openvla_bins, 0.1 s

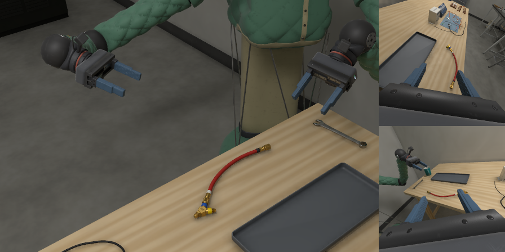R -153 -108 1154, 90 42 -16, -39 55 -74, 74. L 301 -61 1140, -60 80 -10, -71 -46 53, 74. Camera 1663, -5 -80 -60

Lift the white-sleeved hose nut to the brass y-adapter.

136 135 122 128 118 123 160 116 135 126 133 127 124 160
